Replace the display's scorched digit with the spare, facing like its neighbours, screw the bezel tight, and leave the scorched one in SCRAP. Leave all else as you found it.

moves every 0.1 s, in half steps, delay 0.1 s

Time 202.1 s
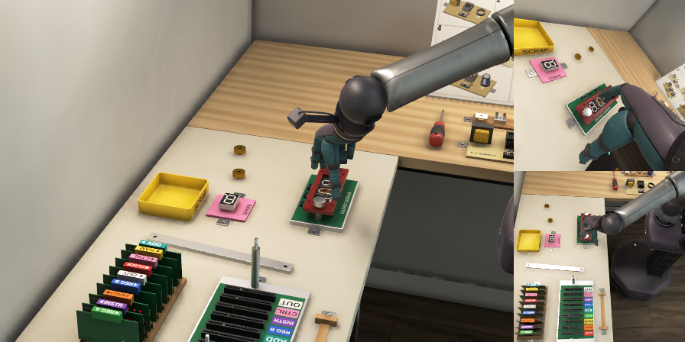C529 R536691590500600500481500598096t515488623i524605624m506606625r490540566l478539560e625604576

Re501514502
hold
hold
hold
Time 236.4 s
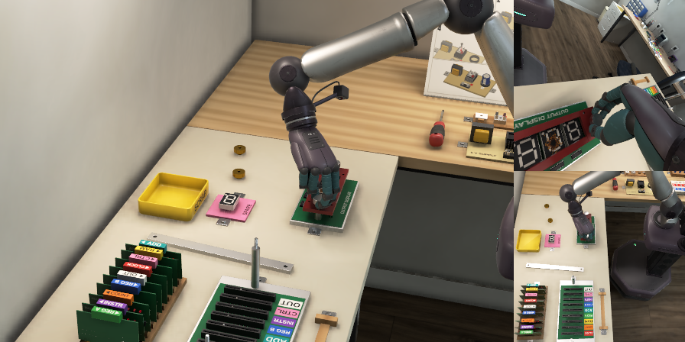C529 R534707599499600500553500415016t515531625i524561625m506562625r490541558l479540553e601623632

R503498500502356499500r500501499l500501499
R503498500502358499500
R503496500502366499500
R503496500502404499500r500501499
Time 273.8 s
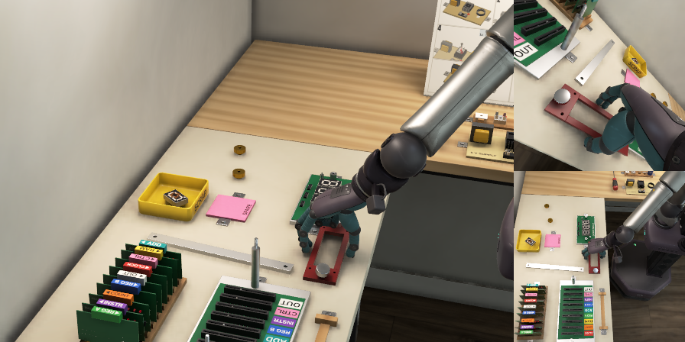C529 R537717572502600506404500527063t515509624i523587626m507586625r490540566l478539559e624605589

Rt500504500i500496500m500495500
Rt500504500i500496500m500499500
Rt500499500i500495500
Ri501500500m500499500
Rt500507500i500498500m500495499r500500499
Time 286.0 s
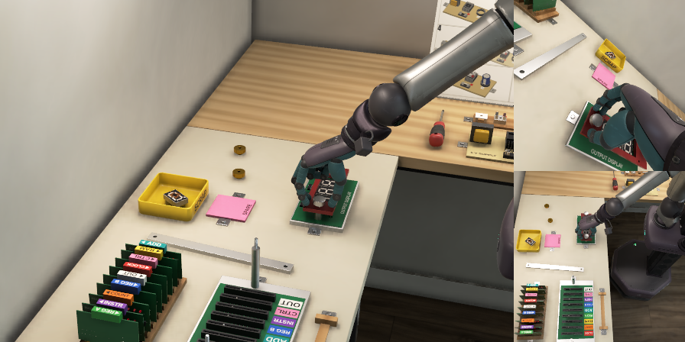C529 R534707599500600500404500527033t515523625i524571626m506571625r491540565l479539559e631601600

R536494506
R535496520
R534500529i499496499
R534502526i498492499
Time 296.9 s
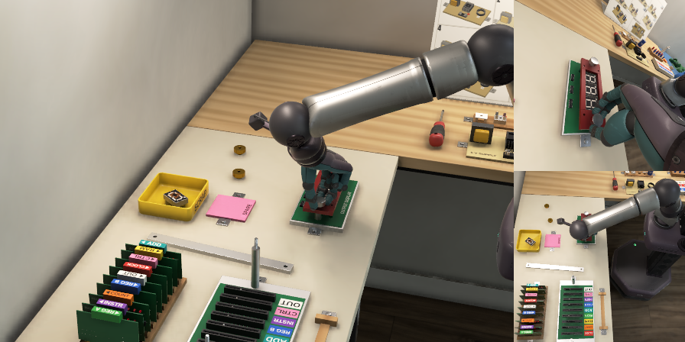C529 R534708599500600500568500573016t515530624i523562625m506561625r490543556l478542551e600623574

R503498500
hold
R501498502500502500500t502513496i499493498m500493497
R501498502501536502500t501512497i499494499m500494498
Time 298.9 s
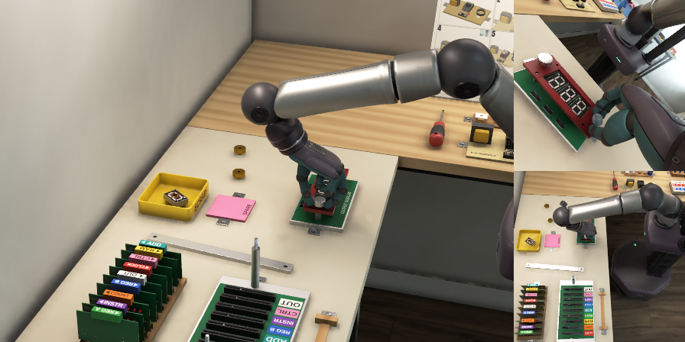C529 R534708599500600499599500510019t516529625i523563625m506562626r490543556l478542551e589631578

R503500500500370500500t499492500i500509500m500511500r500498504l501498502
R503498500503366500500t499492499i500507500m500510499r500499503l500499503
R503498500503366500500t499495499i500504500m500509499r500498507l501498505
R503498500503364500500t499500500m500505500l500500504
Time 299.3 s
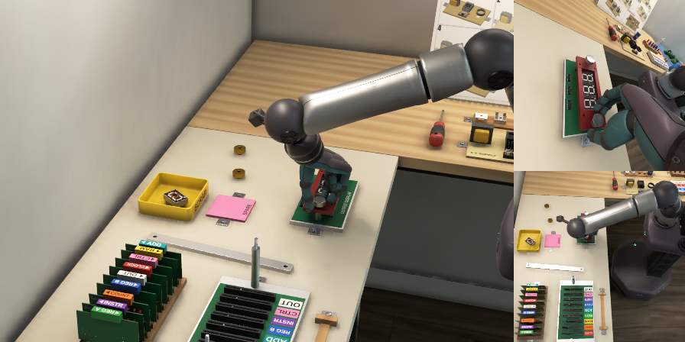C529 R534708599500600499566500575035t515521624i523571625m506572625r490542559l478541553e598624573

R503498500500366500500t500502500m500499500r500500504l500499502
R503498500500366500500m500497500r500500502l500500502
R503498500500366500500m500496500r500500502
R503498497501364502500l501500502
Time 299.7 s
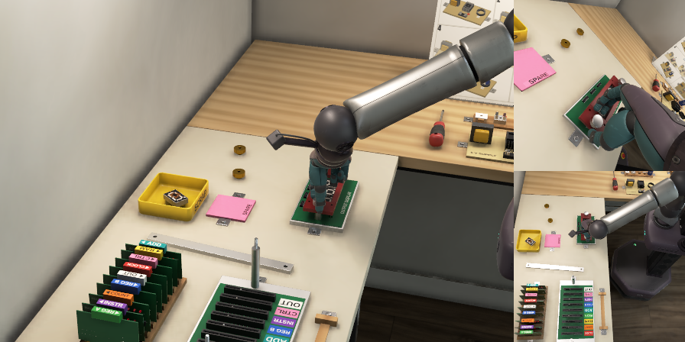C529 R534708599501600500493500600034t515522624i523571625m506572625r490541564l478540557e614613575

R504498499500366503500r500500502
R504498499498372501500
R506500498498380501500l500499501
R504498499498396501500
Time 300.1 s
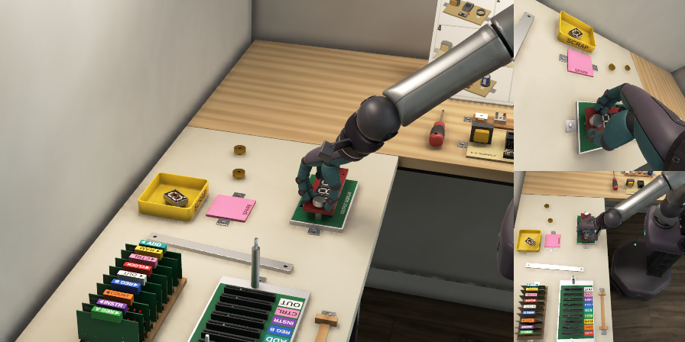C529 R534708599501600500425501566033t515523624i523571625m506571625r490541566l479540559e627604586

R503498500500416503500
R503498503500430503500t500505500i500498500m500498500r500500499
R503498503498438501500t501511498i500495499m500495499r500500497l501501498
R503498503498444501500t501517496i500492498m500492497l501501497
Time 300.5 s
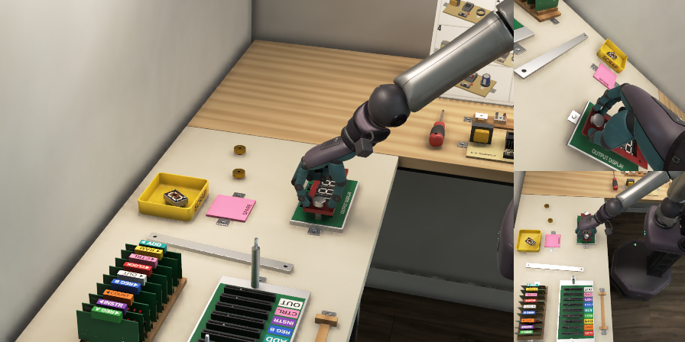C529 R534708598501600500402501522030t515525624i523570625m506570625r490541566l478539559e631602597

R501498504498462501500t501510497i500494499m500495498r500500497
R500496503t499491501i500504501m500505501r500500502l500500502
Rt498489502i500507502m500507503r500500502l500500502
Rt498488502
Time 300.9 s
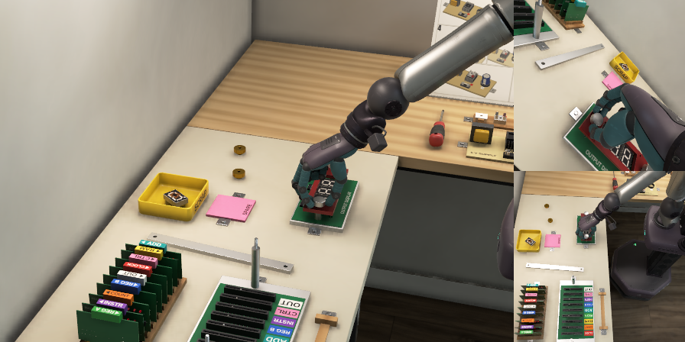C529 R534708599500600500400500501025t516528623i523567625m506568624r490541564l479539558e632602605

Rt499496501m500502501r500500501l500500501
Rt500503500i500498500m500498500
Rt500508500i500494500m500494500
hold
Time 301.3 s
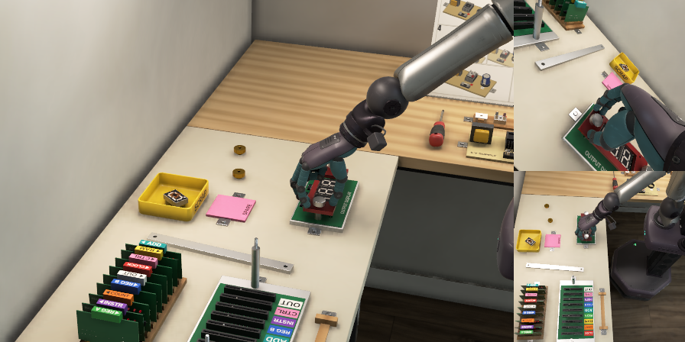C529 R534708599500600500400500501033t515522625i523570626m506570626r490541566l478539559e632602605

R503500500501502502500t500506500i500494500m500494500
Rt500505500i500494500m500494500
R503498500500504500500t500505500i500494500m500494500
Rt501500500i500494500m500494500
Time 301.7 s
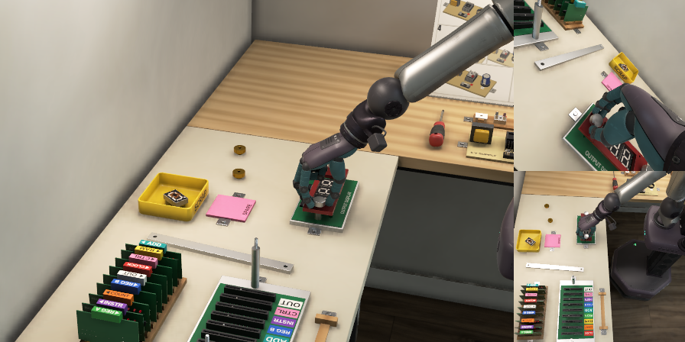C529 R534708599500600500400500502019t515529625i523563626m506563626r490541566l478539560e632601605

R503500500500504500500t501506498i500497498m500497498
R503500500500508500500t501513496i499494498m500495497r500500498l501500498
R506500501500520500500t502520494i499492497m500493496r500500497
R503500500500536500500m500492496l501500497
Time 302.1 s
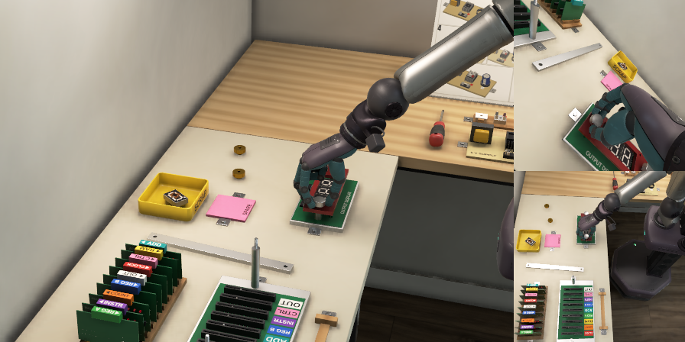C529 R534708599500600500400500505017t514530624i524561626m506562626r490541565l479539559e632601604

R503500500500554500500i498491497m499491496r500500497
R503500500500568500500m499490496r500500497l501500498
R501498502500578500500t504517495l501500498
R501498502503590500500r500500497l500500498
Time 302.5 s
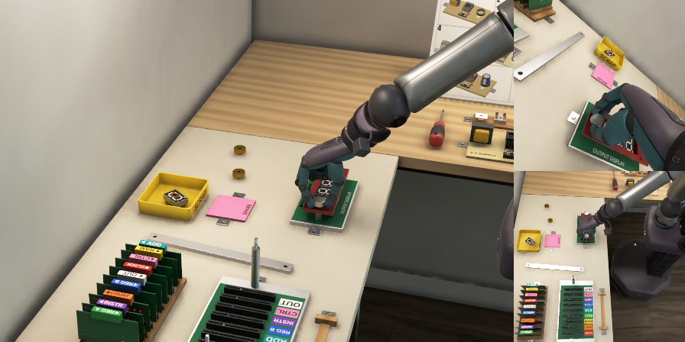C529 R534708599500600499407501536016t513531624i524561626m506562625r490540561l479539556e631602595

R501498502503604500500e467524419
R501498502503614500500r500501497l500500498
R503498500500620500500
R503498500500598500500m500492496r500501498l500501498
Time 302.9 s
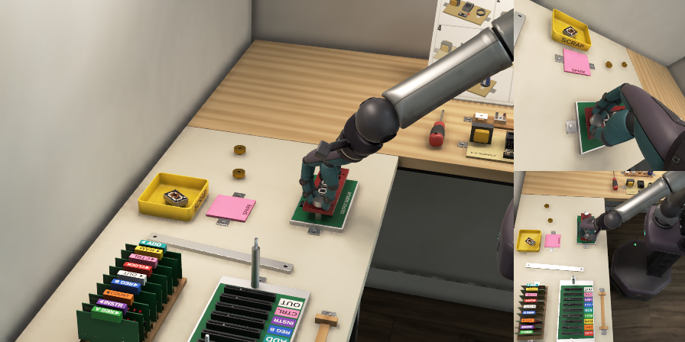C529 R534708599500600500443500582016t514530624i524561625m506561625r490541558l479539553e627605583

R503500500500560500500
hold
Rt504518494r500501499l500501499
R503498500
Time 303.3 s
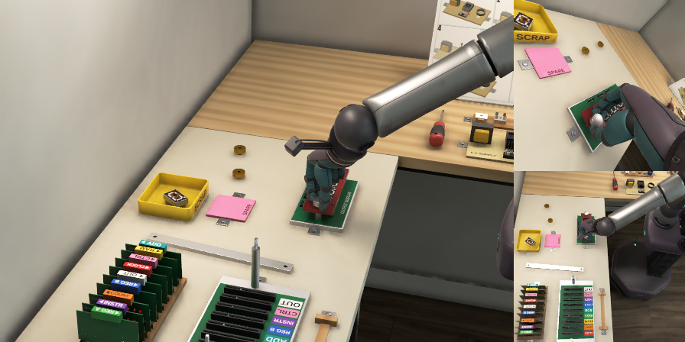C529 R534708599500600500475500597016t514530624i524561626m506561625r490541557l478540552e620610575

hold
R503498500500508500500
R501498502500538500500
R501498502500572500500
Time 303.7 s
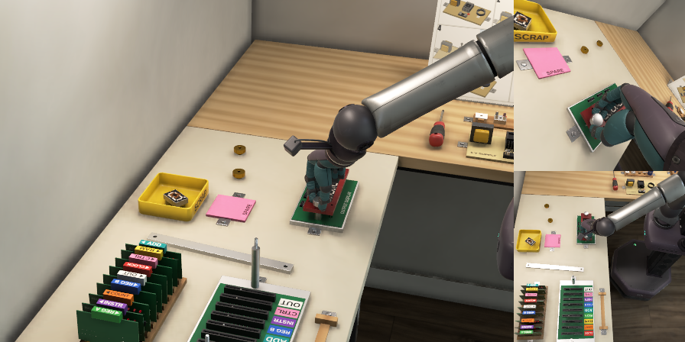C529 R534708599500600500477500597016t515531624i524561626m506562625r490542556l478541551e620610575

R501498502500598500500
R503498500500606500500
R503498500500608500500
R503498500499600498500
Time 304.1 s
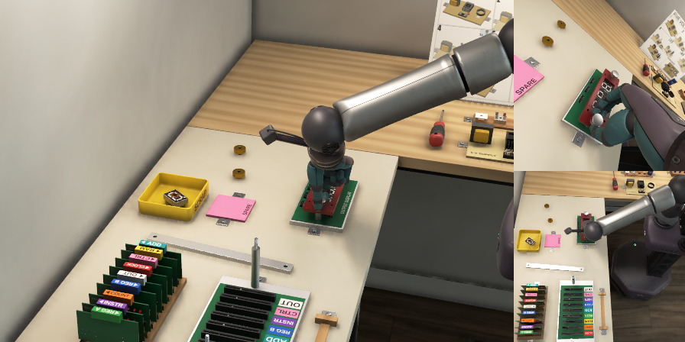C529 R534708599499600500531500595016t514531624i524561626m506562625r490542556l478541551e610617570

R503498500499570498500
R503498500499536498500
hold
hold
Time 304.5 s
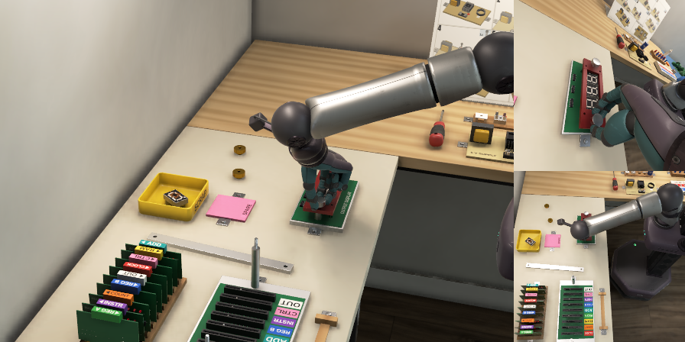C529 R534708599500600500564500577016t513531624i524561626m506562625r490542556l478541551e601624569

hold
R503498500500536500500
R503498500500572500500
R501498502500600500500
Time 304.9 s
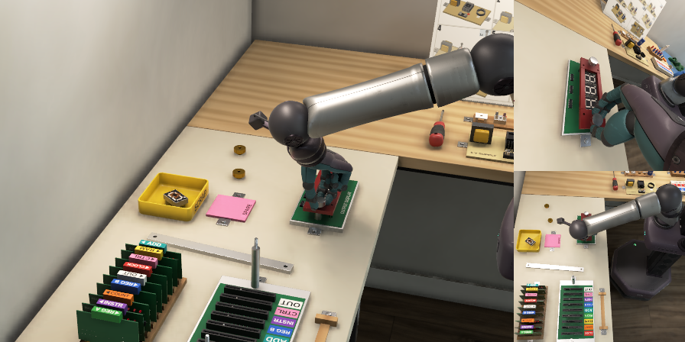C529 R534708599500600500572500570016t513531624i524561626m506562625r490542556l478541551e600625569

R503498500500606500500t506517495i498490497m499491497r499501499
R503498500498608501500
R503498500498602501500t509517495
R503498500497574500500
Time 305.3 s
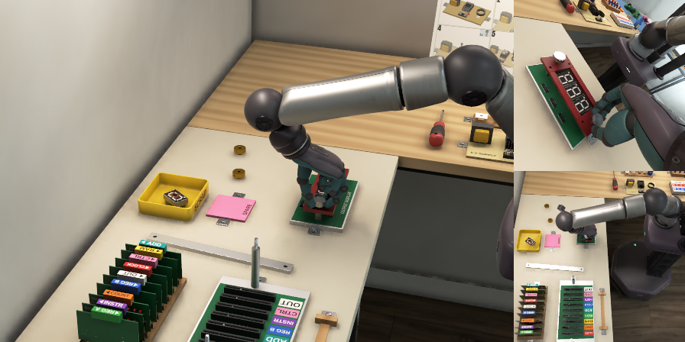C529 R534708599500600501599500515015t511531624i524561626m506562625r490543556l478541551e591632573

R503498500499540498500
Rt510518495m500490496
hold
hold
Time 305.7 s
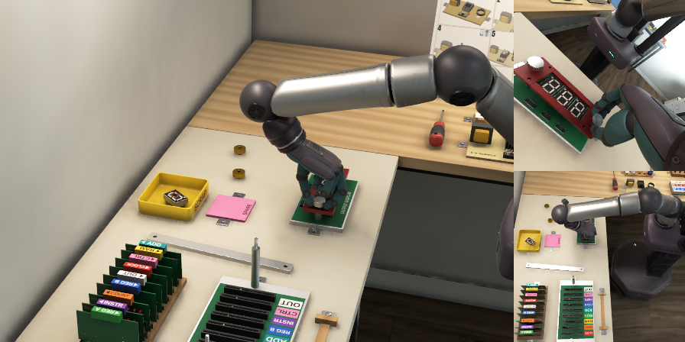C529 R534708599501600500600499490015t513531624i524560626m506561626r490543556l478541551e588633577

hold
R503498500498492501500t506514496i498493497m500493497
R503498500498478501500t502505499i499497499m500498499
R503500500501442502500t499499500i500501500m500501500
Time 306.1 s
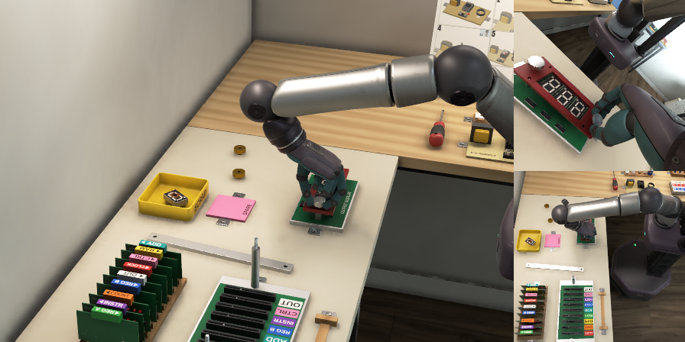C529 R534708599500600500600500493016t514530624i524561626m506561626r490543556l478541551e588633577

R503500500501406502500t499497500i500503500m500503500
R503500500501380502500t499495500i500505500m500505500
R501498502500370500500t500491500i500510500m500510500r500498504l500500503
R501498502502366499500t501491500i500510500m500508500r500499504l500499503
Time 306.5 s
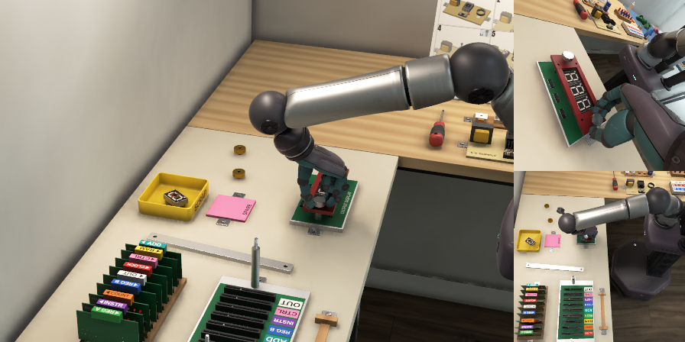C529 R534708599499600500590501544023t513526625i524565625m506565625r490543556l478541551e593630572

R501498502502366499500t501497500i499509500m500505500r500498507l501498506
R503498500502366499500t501501500i500502500m500501500
R503498500500366500500i500498500r500500504l500500503
R503498500501364502500r500500502l500500502
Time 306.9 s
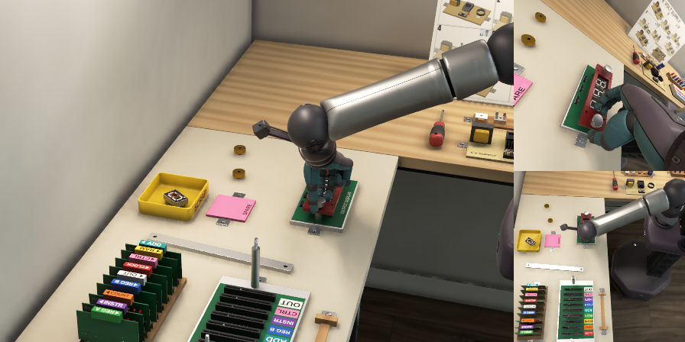C529 R534708599501600500532500595036t514522625i524574626m506571625r490541563l478539557e606620569

R503498500501364502500i500498500r500500502
R503498497500364503500i500499500
R503500497498366501500r500500502l501500501
R504500499498374501500
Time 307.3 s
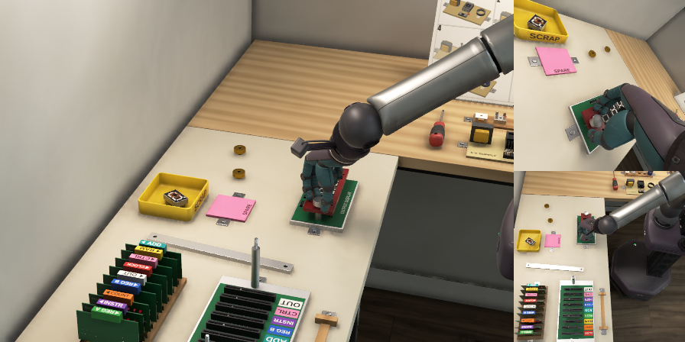C529 R534708599501600500455500589034t515522625i524571626m506571625r490541565l478539559e622609576

R504500499498380501500
R504500499498396501500
R503500500500414503500
R503500503500430503500m501499500
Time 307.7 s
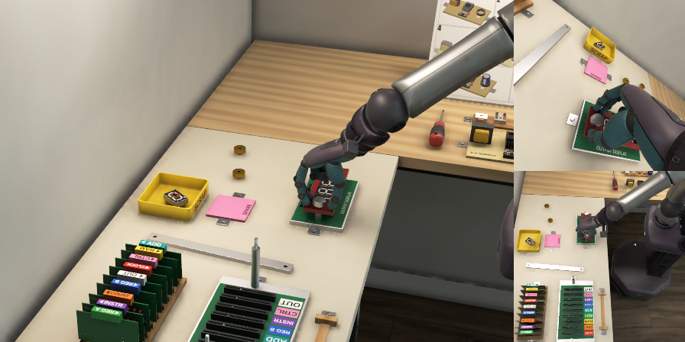C529 R534708599501600500409501541034t515522625i524571625m506571625r490541566l479539559e631603590

R501500502500438500500
R503498503500446500500
R501498504498464501500
R503498503498482501500
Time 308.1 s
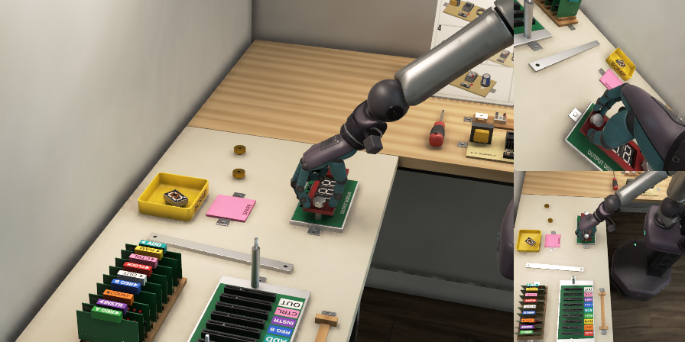C529 R534708599501600500400501506033t515522625i524571625m507570625r490541566l479539559e632601601

hold
hold
hold
hold
